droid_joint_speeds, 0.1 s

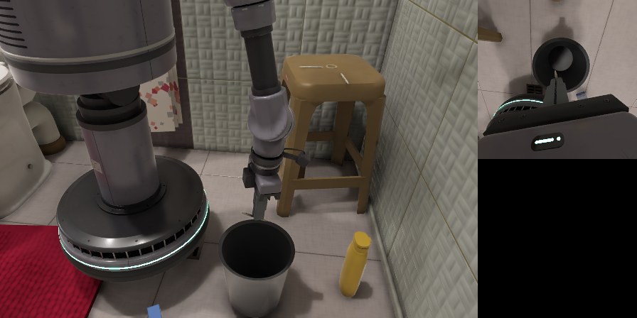R joints 81 116 51 -5 20 -44, 88 -376 325, -1 8 -100, -68 -73 -5, 2. Torso joints 65. Camera -413 -675 897, 67 48 -58, 58 -81 0

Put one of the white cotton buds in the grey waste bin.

[0.02, 0.07, -0.12, -0.01, 0.06, -0.04, 0.75, 0.000]
